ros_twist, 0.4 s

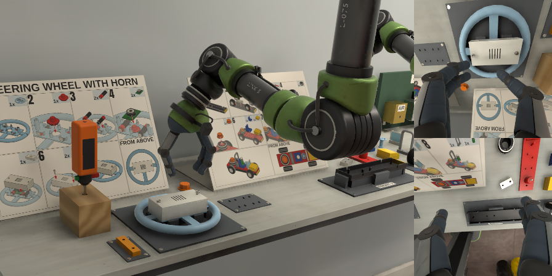R 619 -139 193, 14 5 -99, 30 -95 0, 126, tips 0 -75 146, 12 74 147, -12 74 147. L 405 377 113, 5 -3 -100, -14 99 -4, 47, tips 0 34 146, 12 -31 147, -12 -29 146. Base. Camera -691 721 524, 90 -32 -28, -31 -95 7

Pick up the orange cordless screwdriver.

right_twist: {linear: {x: 0.000, y: 0.000, z: 0.000}, angular: {x: 0.00, y: 0.00, z: 0.00}}
right_gripper: {position: 0.126}
right_thumb: {thumb_x: 0.000, thumb_y: 0.000, thumb_z: 0.000}
right_index: {index_x: 0.000, index_y: 0.000, index_z: 0.000}
right_middle: {middle_x: 0.000, middle_y: 0.000, middle_z: 0.000}
left_twist: {linear: {x: -0.004, y: 0.163, z: 0.147}, angular: {x: 0.41, y: -0.39, z: 0.15}}
left_gripper: {position: 0.054}
left_thumb: {thumb_x: 0.000, thumb_y: 0.000, thumb_z: 0.000}
left_index: {index_x: 0.000, index_y: 0.000, index_z: 0.000}
left_middle: {middle_x: 0.000, middle_y: -0.003, middle_z: 0.000}
cmd_vel: {linear: {x: 0.000, y: 0.000}, angular: {z: 0.000}}
